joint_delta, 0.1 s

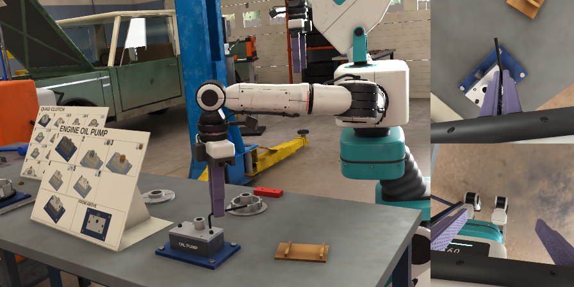R joints 157 31 -105 98 150 -104 68, 279 -121 341, 0 0 -100, 0 -100 0, 128. L joints 5 102 -1 77 -79 94 25, 360 632 106, 4 1 -100, -61 79 -2, 4. Torso joints 283. Base. Camera 21 1529 493, 34 -91 -24, -94 -32 -10

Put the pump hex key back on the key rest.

L512524489510509517613496 B500500500
